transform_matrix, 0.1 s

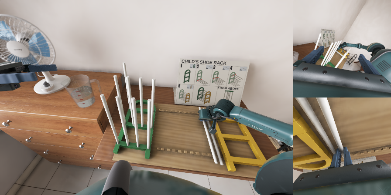R 454 -414 37, 40 -13 -91, 30 95 -1, 10. L 463 224 409, 6 -100 -7, -95 -8 29, 110. Base. Camera 111 -16 582, 73 -14 -67, -19 -98 0
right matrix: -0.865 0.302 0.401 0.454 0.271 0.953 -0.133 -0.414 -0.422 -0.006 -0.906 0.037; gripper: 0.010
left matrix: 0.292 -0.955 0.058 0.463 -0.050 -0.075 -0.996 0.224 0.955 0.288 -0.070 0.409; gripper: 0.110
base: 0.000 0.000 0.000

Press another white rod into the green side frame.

right matrix: -0.864 0.340 0.372 0.454 0.326 0.940 -0.103 -0.413 -0.384 0.032 -0.923 0.051; gripper: 0.000
left matrix: 0.292 -0.955 0.058 0.463 -0.050 -0.075 -0.996 0.224 0.955 0.288 -0.069 0.410
